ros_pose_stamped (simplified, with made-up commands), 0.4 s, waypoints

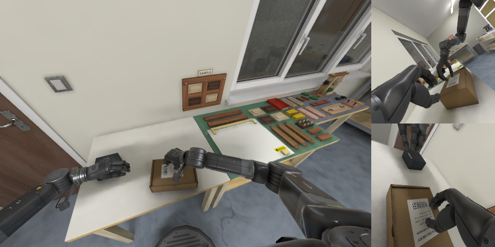R 417 8 105, 11 11 -99, 70 69 15, 30, tips 15 25 124, 24 69 126, 6 69 125, -10 40 66, -21 39 59. L 385 220 165, 18 -69 -71, -17 68 -71, 23, tips 15 -28 125, 24 -65 125, 7 -65 126, -10 -41 66, -22 -39 59. Base. Camera 73 -12 708, 73 -11 -67, -15 -99 0
right_pose: {position: {x: 0.4168, y: 0.0077, z: 0.1050}, orientation: {x: 0.385, y: 0.920, z: 0.071, w: 0.030}}
right_gripper: {position: 0.0296}
right_thumb: {thumb_x: 0.0150, thumb_y: 0.0247, thumb_z: 0.1244}
right_index: {index_x: 0.0239, index_y: 0.0693, index_z: 0.1256}
right_middle: {middle_x: 0.0062, middle_y: 0.0692, middle_z: 0.1255}
right_ring: {ring_x: -0.0095, ring_y: 0.0400, ring_z: 0.0657}
right_little: {little_x: -0.0213, little_y: 0.0391, little_z: 0.0594}
left_pose: {position: {x: 0.3845, y: 0.2201, z: 0.1650}, orientation: {x: -0.116, y: 0.916, z: -0.380, w: 0.049}}
left_gripper: {position: 0.0226}
left_thumb: {thumb_x: 0.0151, thumb_y: -0.0277, thumb_z: 0.1246}
left_index: {index_x: 0.0236, index_y: -0.0652, index_z: 0.1254}
left_middle: {middle_x: 0.0067, middle_y: -0.0655, middle_z: 0.1257}
left_ring: {ring_x: -0.0098, ring_y: -0.0407, ring_z: 0.0662}
left_little: {little_x: -0.0215, little_y: -0.0394, little_z: 0.0592}
base: {forward: 0.0000, left: 0.0000, turn_left: 0.000}

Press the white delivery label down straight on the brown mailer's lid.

right_pose: {position: {x: 0.4172, y: 0.0252, z: 0.0849}, orientation: {x: 0.386, y: 0.919, z: 0.070, w: 0.031}}
right_thumb: {thumb_x: 0.0151, thumb_y: 0.0242, thumb_z: 0.1244}
right_index: {index_x: 0.0239, index_y: 0.0690, index_z: 0.1256}
right_middle: {middle_x: 0.0062, middle_y: 0.0693, middle_z: 0.1254}
right_ring: {ring_x: -0.0096, ring_y: 0.0401, ring_z: 0.0659}
right_little: {little_x: -0.0210, little_y: 0.0391, little_z: 0.0596}
left_pose: {position: {x: 0.3839, y: 0.2204, z: 0.1653}, orientation: {x: -0.116, y: 0.916, z: -0.381, w: 0.049}}
left_gripper: {position: 0.0224}
left_thumb: {thumb_x: 0.0154, thumb_y: -0.0285, thumb_z: 0.1249}
left_index: {index_x: 0.0236, index_y: -0.0652, index_z: 0.1259}
left_middle: {middle_x: 0.0067, middle_y: -0.0659, middle_z: 0.1258}
left_ring: {ring_x: -0.0098, ring_y: -0.0408, ring_z: 0.0663}
left_little: {little_x: -0.0213, little_y: -0.0394, little_z: 0.0586}
base: {forward: -0.0001, left: 0.0001, turn_left: 0.000}
